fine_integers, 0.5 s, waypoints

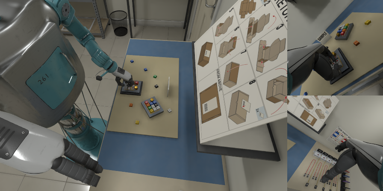R 472 -287 529, 0 0 -100, 100 0 0, 96, tips 15 -12 123, 21 106 124, 4 106 125. L 321 213 45, 0 0 -100, -97 -23 0, 3, tips 17 -34 107, 18 -60 108, 6 -44 74. Base. Camera 628 -307 818, -20 52 -83, 95 32 -3
47208,-28728,52917,-22200,-22212,11,9600,1504,-1202,12308,2121,10563,12425,405,10632,12533,32086,21306,4531,-24657,19463,-2,332,1746,-3350,10670,1803,-6014,10796,644,-4351,7408,0,0,0

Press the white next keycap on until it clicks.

47207,-28725,52917,-22200,-22212,12,9600,1500,-1198,12309,2123,10560,12426,403,10630,12534,32107,21411,4122,-24658,19462,-4,0,1846,-3716,10461,1938,-5323,10602,639,-4302,7383,0,-3,0
